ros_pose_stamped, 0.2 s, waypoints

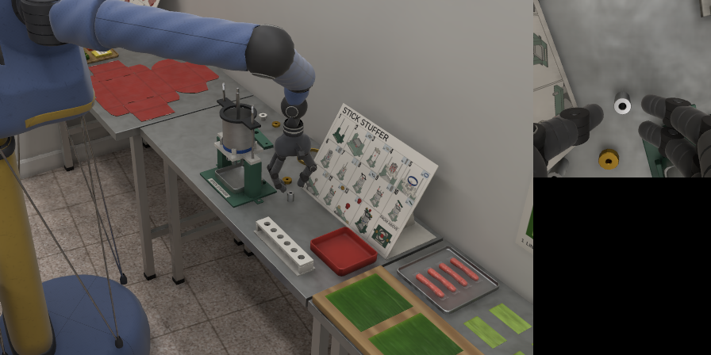R 685 -367 69, 0 0 -100, -98 20 0, 37, tips 0 -31 176, 15 29 178, -15 29 178. Base. Camera -201 -2009 1330, 36 75 -56, 90 -43 1
pose: {position: {x: 0.6851, y: -0.3672, z: 0.0687}, orientation: {x: 0.631, y: -0.776, z: 0.000, w: 0.002}}
gripper: {position: 0.0370}
thumb: {thumb_x: 0.0000, thumb_y: -0.0308, thumb_z: 0.1763}
index: {index_x: 0.0152, index_y: 0.0289, index_z: 0.1778}
middle: {middle_x: -0.0152, middle_y: 0.0286, middle_z: 0.1777}
base: {forward: 0.0000, left: 0.0000, turn_left: 0.000}

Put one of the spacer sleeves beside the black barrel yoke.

pose: {position: {x: 0.6864, y: -0.3670, z: 0.0552}, orientation: {x: 0.630, y: -0.776, z: 0.000, w: 0.001}}
gripper: {position: 0.0378}
thumb: {thumb_x: 0.0000, thumb_y: -0.0307, thumb_z: 0.1763}
index: {index_x: 0.0152, index_y: 0.0292, index_z: 0.1779}
middle: {middle_x: -0.0152, middle_y: 0.0290, middle_z: 0.1778}
base: {forward: 0.0000, left: 0.0000, turn_left: -0.001}
